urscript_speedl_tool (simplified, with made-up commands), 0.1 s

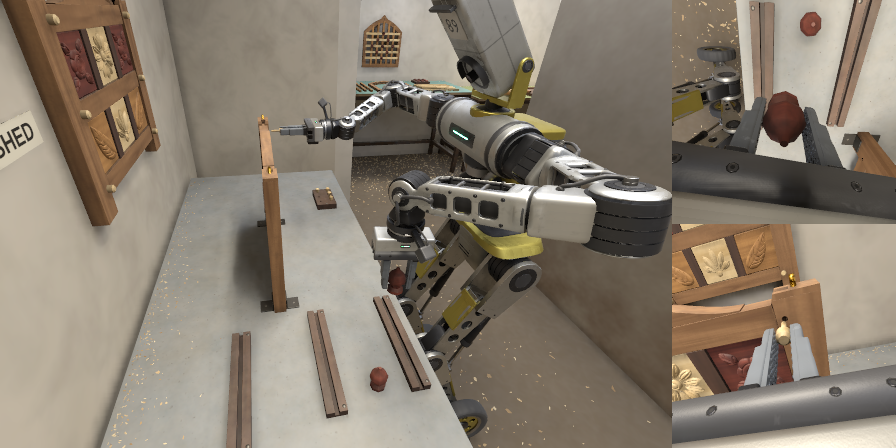R -161 337 1115, -98 0 -21, -21 0 98, 14. L 137 473 545, 0 100 0, -100 0 -3, 37. Base. Camera 695, 1 53 85, 100 -3 0

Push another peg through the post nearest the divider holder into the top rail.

right: speedl(in_tool([0.003, 0.005, 0.015, 0.00, 0.00, 0.00]), a=5)
right: rq_move(255)
left: speedl(in_tool([0.000, 0.000, 0.000, 0.00, 0.00, 0.00]), a=5)
left: rq_move(191)
set_base([0.000, 0.000, 0.00])
